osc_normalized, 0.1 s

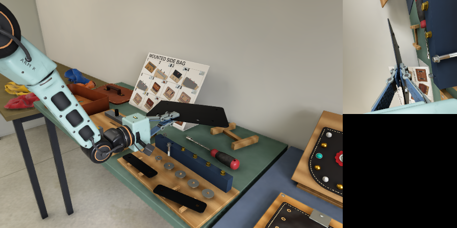R 662 395 142, 94 34 1, 2 -1 -100, 3. Base. Camera 375 -254 477, 36 84 -41, 92 -39 2

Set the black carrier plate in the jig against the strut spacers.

[-0.095, 0.045, -0.001, 0.003, 0.013, 0.118, 1.00, 0.000, 0.000, 0.000]
